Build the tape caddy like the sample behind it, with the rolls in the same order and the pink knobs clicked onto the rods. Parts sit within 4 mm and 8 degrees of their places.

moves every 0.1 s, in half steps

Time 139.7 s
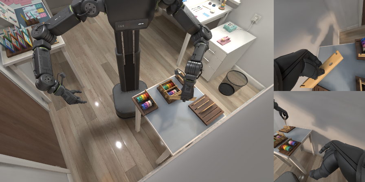C557 R422685357545577545553518417039t512504604i512574605m505537562r492534556l482533550e371631426 L569689360513598518521480596000t513468604i517456605m504456604r492466556l482467550e599644443

hold
hold
L478498505
L451502510e490502485
L413516514502508499500e480506474
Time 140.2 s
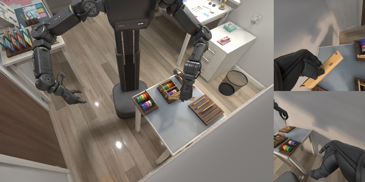C557 R422684357545577545553518417039t512504604i512574605m505537562r492534556l482533550e371631426 L566690360513598518521480596000t513468604i517456605m504456604r492466556l482467550e599644442

L385530517502516499500e466516466
L366546520505530497500
L358554522508540498500
R501498502 L358558522510550497500
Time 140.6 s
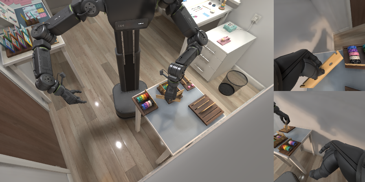C557 R422684357545577545553518417039t512504604i512574605m505537562r492534556l482533550e371631426 L545696363517597518534477591000t513468604i517456605m504456604r492466556l482467550e592648436

L360560521510556497500
L363564522510558497500
L363568522510560497500
L365574523510560497500
